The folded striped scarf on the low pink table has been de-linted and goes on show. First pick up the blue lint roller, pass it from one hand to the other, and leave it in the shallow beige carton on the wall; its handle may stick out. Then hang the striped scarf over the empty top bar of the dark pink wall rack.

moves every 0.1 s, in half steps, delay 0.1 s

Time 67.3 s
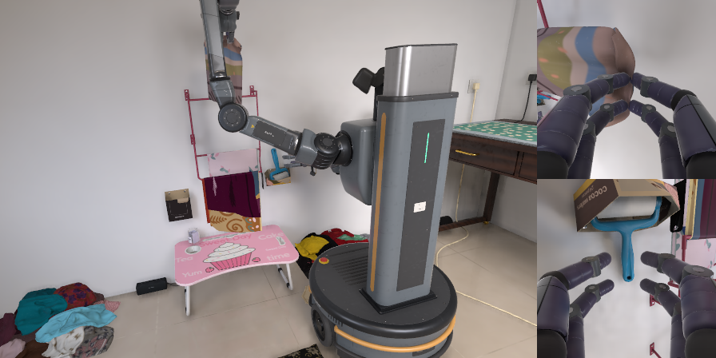C518 R524605647424520562436496423039t522471676i522529676m478530676r478471676e662551651 L455452609476542588488409540000t522513676i522495675m478494676r478511676e470530536

L476476576504498502500
L474490577
L474496577
L475498572
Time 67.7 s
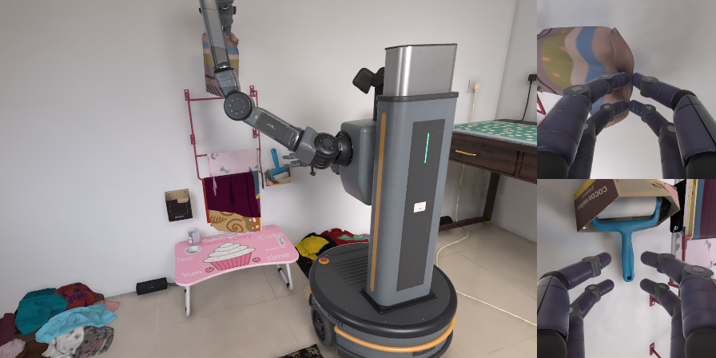C518 R524605647424520562436496423039t522471676i522529676m478530676r478471676e662551651 L449446627475541588488409539000t522513676i522495675m478494676r478511676e476522546

L483498554
L488498537
L494498516
hold
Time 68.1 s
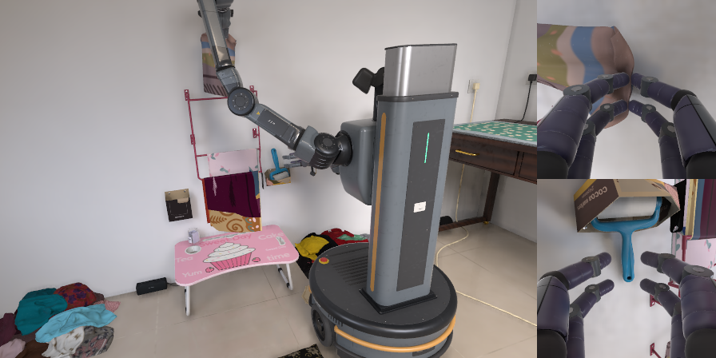C518 R524605647424520562436496423039t522471676i522529676m478530676r478471676e662551651 L446446638475540588489408539000t522513676i522495675m478494676r478511676e478520549

L502498499
hold
hold
hold
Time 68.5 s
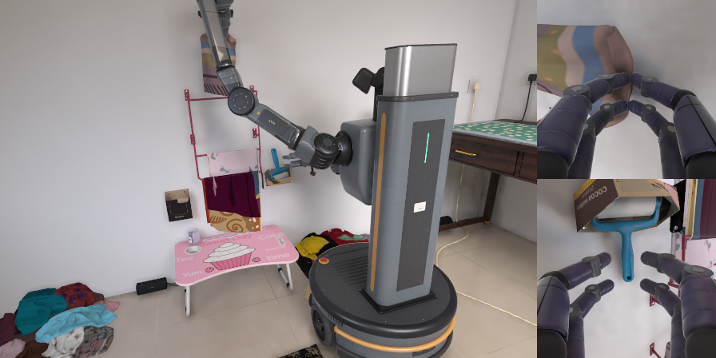C518 R524605647424520562436496423039t522471676i522529676m478530676r478471676e662551651 L446446638474540588489408538000t522513676i522495675m478494676r478511676e478520549

hold
hold
hold
hold
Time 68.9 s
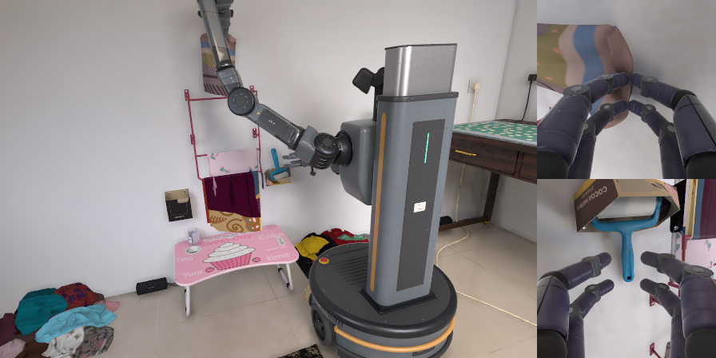C518 R524605647424520562436496423039t522471676i522529676m478530676r478471676e662551651 L446446638474540588489408538000t522513676i522495675m478494676r478511676e478520549

hold
hold
hold
hold
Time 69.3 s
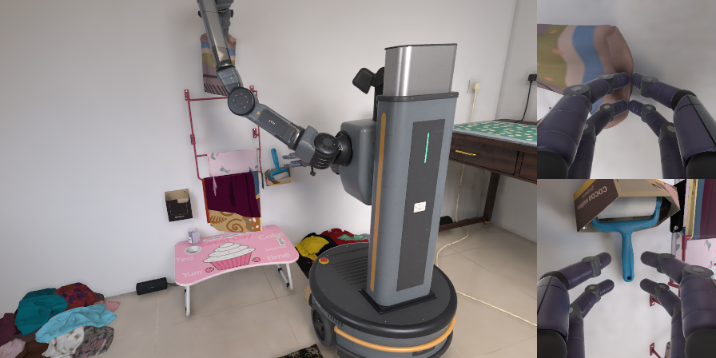C518 R524605647424520562436496423039t522471676i522529676m478530676r478471676e662551651 L446446638474540588489408538000t522513676i522495675m478494676r478511676e478520549

hold
hold
hold
hold
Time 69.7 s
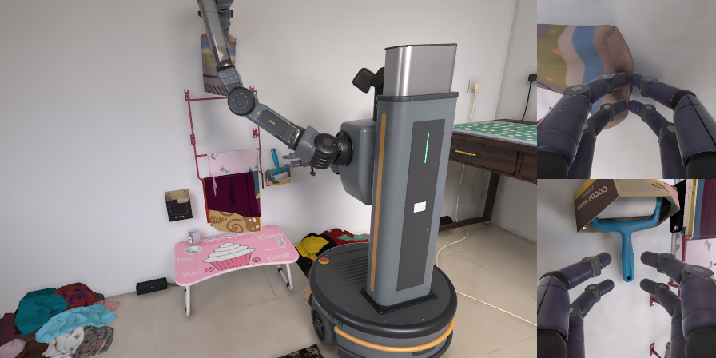C518 R524605647424520562436496423039t522471676i522529676m478530676r478471676e662551651 L446446638474540588489408538000t522513676i522495675m478494676r478511676e478520549

hold
hold
hold
hold
hold
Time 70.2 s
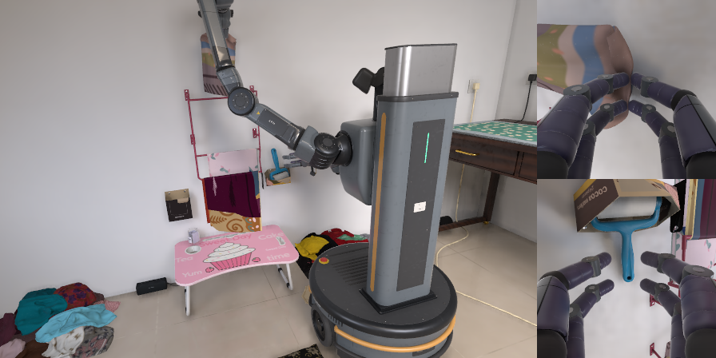C518 R524605647424520562436496423039t522471676i522529676m478530676r478471676e662551651 L446446638474540588489408538000t522513676i522495675m478494676r478511676e478520549

hold
L501500502501494502500
L501500502501486502500
L502498503500478500500
L503498505500474500500
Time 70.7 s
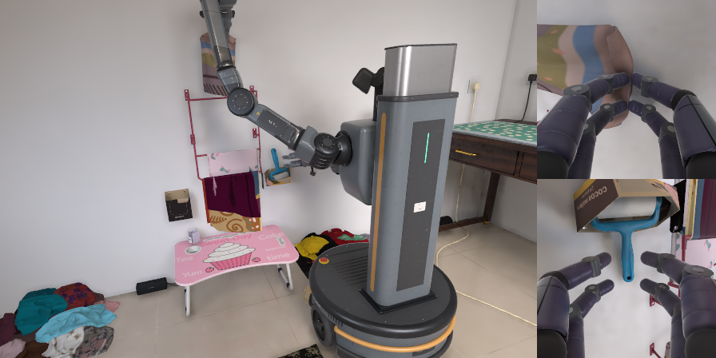C518 R524605647424520562436496423039t522471676i522529676m478530676r478471676e662551651 L445446638468539586486408537000t522513676i522495675m478494676r478511676e477520549

L504498507500472500500
L502498506500472500500
L502498506500472500500
L503500505500474500500
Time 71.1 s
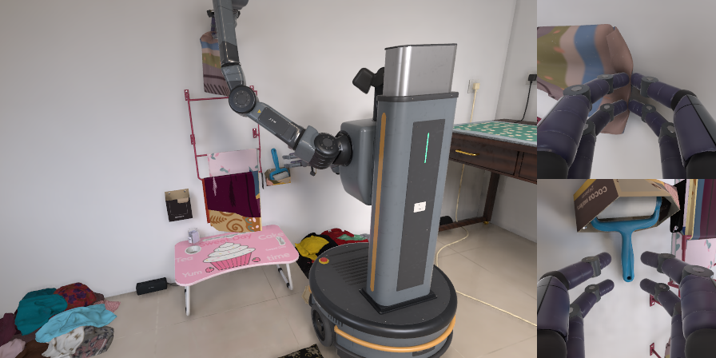C518 R524605647424520562436496423039t522471676i522529676m478530676r478471676e662551651 L445446640449540576478408533000t522513676i522495675m478494676r478511676e479518550

L503500505500480500500
L501498504500486500500
L499498503500492500500
L500500500
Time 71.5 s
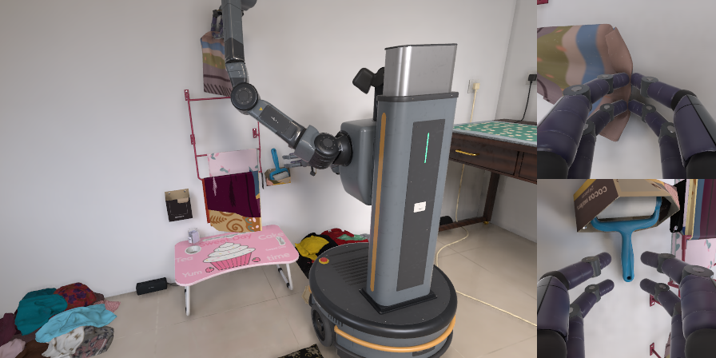C518 R524605647424520562436496423039t522471676i522529676m478530676r478471676e662551651 L445446640441540570474408530000t522513676i522495675m478494676r478511676e480517551

hold
hold
hold
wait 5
L503508501
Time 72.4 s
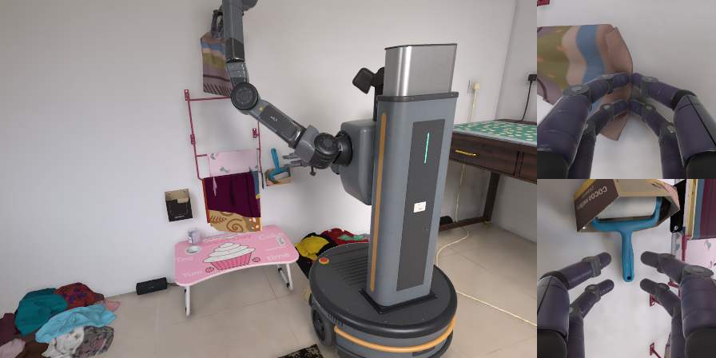C518 R524605647424520562436496423039t522471676i522529676m478530676r478471676e662551651 L445446640441540570474408530000t522513676i522495675m478494676r478511676e480517551

L508516502
L512526504
L514532507
L514534507
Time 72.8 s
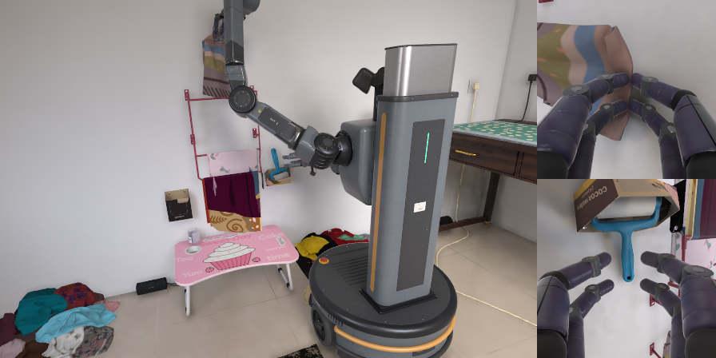C518 R524605647424520562436496423039t522471676i522529676m478530676r478471676e662551651 L447450641441539570474408530000t522513676i522495675m478494676r478511676e478519550

L515536504500502500500
L513540501500506500500
L507546500500510500500
L499550496499516498500
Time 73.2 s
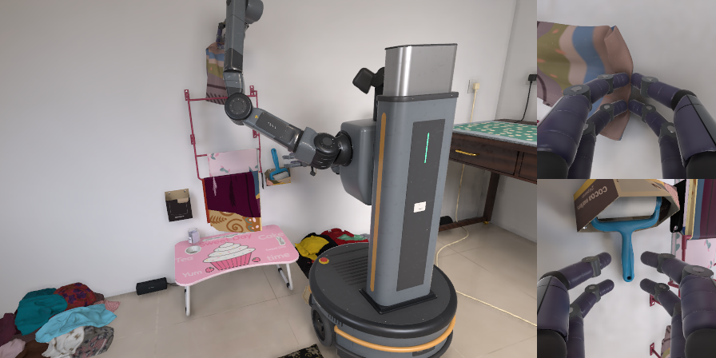C518 R524605647424520562436496423039t522471676i522529676m478530676r478471676e662551651 L450459642442539572476408530000t522513676i522495675m478494676r478511676e474526548

L493554493499522498500
L486556490500528500500
L482558488500530500500
L481558486499532498500
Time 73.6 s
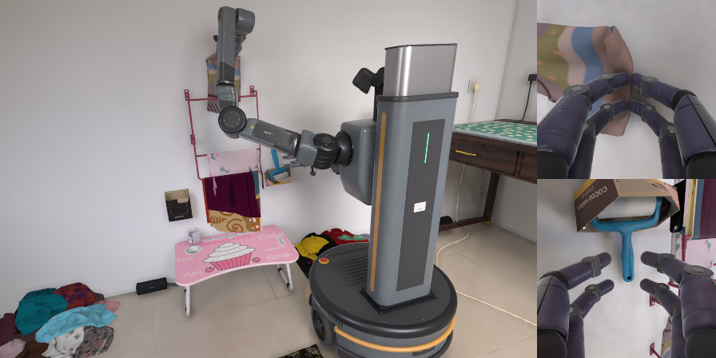C518 R524605647424520562436496423039t522471676i522529676m478530676r478471676e662551651 L449471640455539580481408534000t522513676i522495675m478494676r478511676e467537540

L484554487499532498500
L487542492500524500500
L491528494502516499500
hold
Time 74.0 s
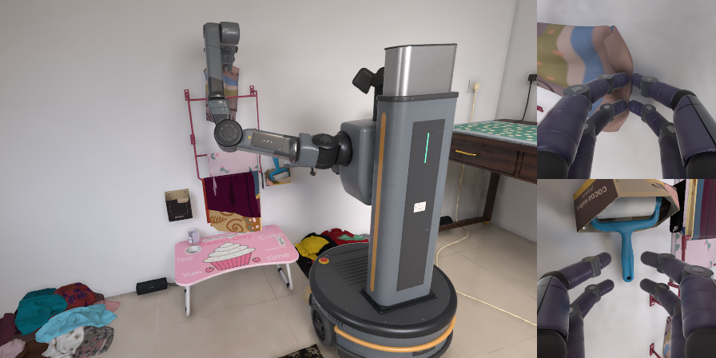C518 R524605647424520562436496423039t522471676i522529676m478530676r478471676e662551651 L446482638471539587488408537000t522513676i522495675m478494676r478511676e464548531

L499502498500504500500
hold
hold
hold
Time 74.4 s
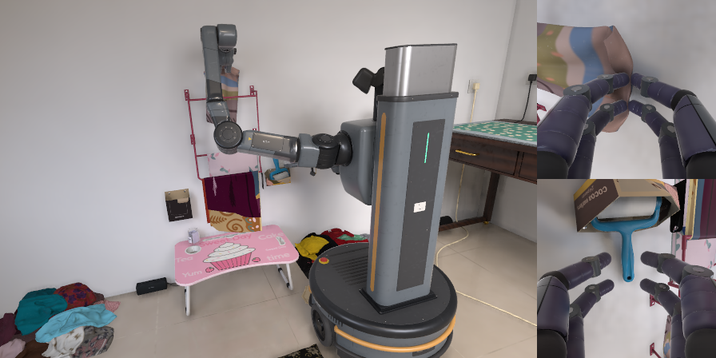C518 R524605647424520562436496423039t522471676i522529676m478530676r478471676e662551651 L446483638474539588489408537000t522513676i522495675m478494676r478511676e463550529

hold
hold
hold
hold
hold
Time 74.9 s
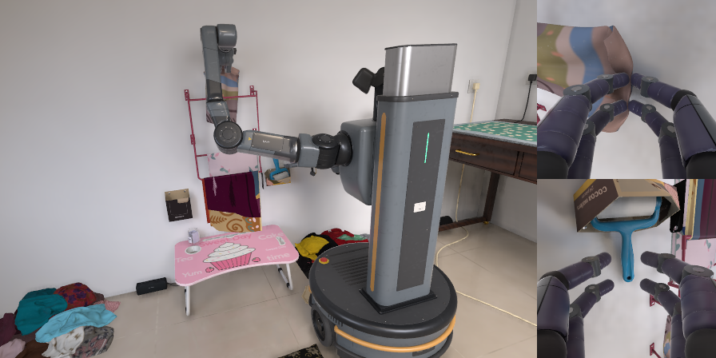C518 R524605647424520562436496423039t522471676i522529676m478530676r478471676e662551651 L446482638474539588489408537000t522513676i522495675m478494676r478511676e463549529

hold
hold
hold
hold
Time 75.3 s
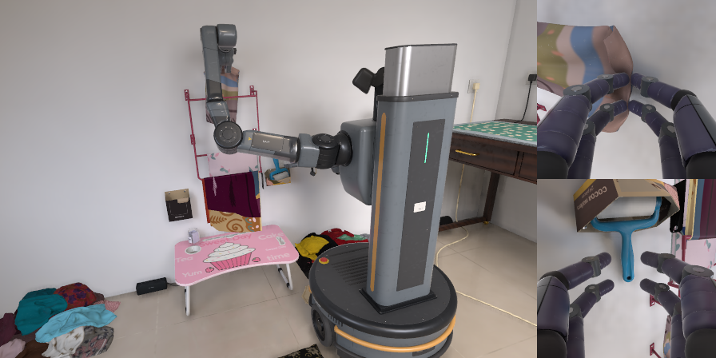C518 R524605647424520562436496423039t522471676i522529676m478530676r478471676e662551651 L446482638474539588489408537000t522513676i522495675m478494676r478511676e463549529

hold
L506510487
L511520473
L513530458
L515536450
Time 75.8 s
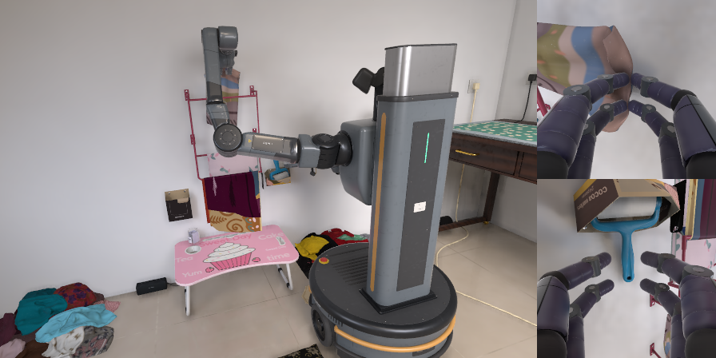C518 R524605647424520562436496423039t522471676i522529676m478530676r478471676e662551651 L447485634473539588489408537000t522513676i522495675m478494676r478511676e463551525

L517538446
L518538445
L519536442
L519534442499500498500
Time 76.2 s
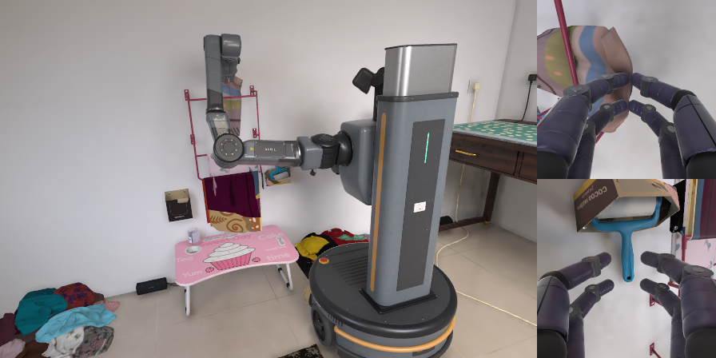C518 R524605647424520562436496423039t522471676i522529676m478530676r478471676e662551651 L451494622473538588489408537000t522513676i522495675m478494676r478511676e464558510

L519534442
L518538445e521530438
L515544450
L513552458
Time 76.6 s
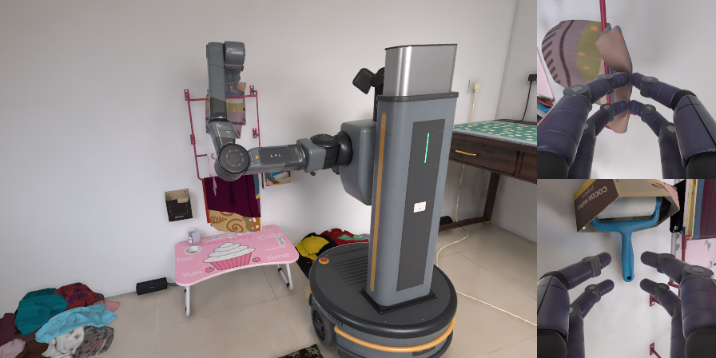C518 R524605647424520562436496423039t522471676i522529676m478530676r478471676e662551651 L455502610473539588488408537000t522513676i522495675m478494676r478511676e469564495

L512558468
L508562476e537534444
L503564486e536532452
L501564494e534528458
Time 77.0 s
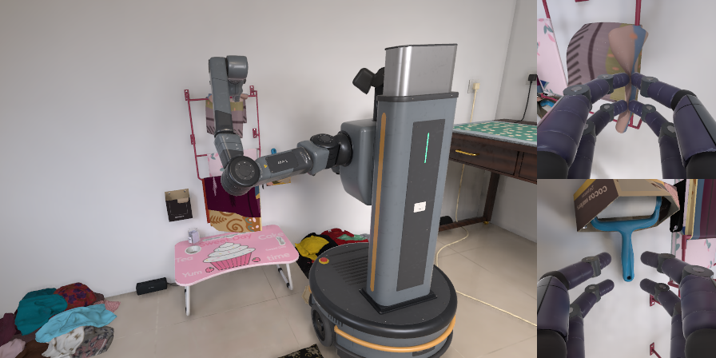C518 R524604647424520562436496423039t522471676i522529676m478530676r478471676e662550651 L456517604473539588488408537000t522513676i522495675m478494676r478511676e479573478

L499560506e528522467
L497552514e520514480
L494548521e513510487
L492544524e509504492
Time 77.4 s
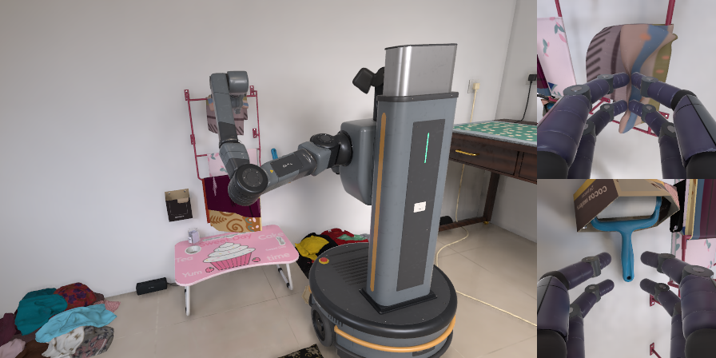C518 R524605647424520562436496423039t522471676i522529676m478530676r478471676e662551651 L456528606473539588488408537000t522513676i522495675m478494676r478511676e483577473

L492540527e504506495
L493538526
L493530519
L496518512
